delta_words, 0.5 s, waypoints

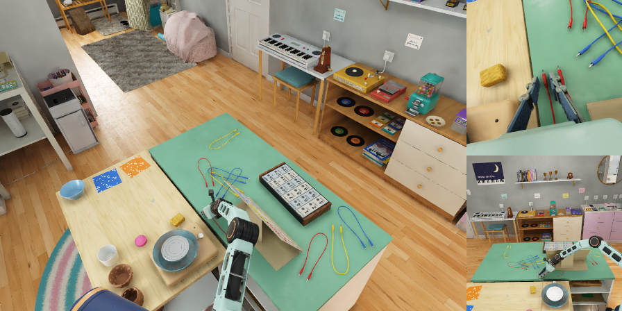R -224 1318 978, -40 76 51, 79 0 62, 26. Base. Camera 1342, -4 68 73, 100 6 0

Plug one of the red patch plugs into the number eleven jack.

R left 3 down 2 away 4 tipaway 0 open 1
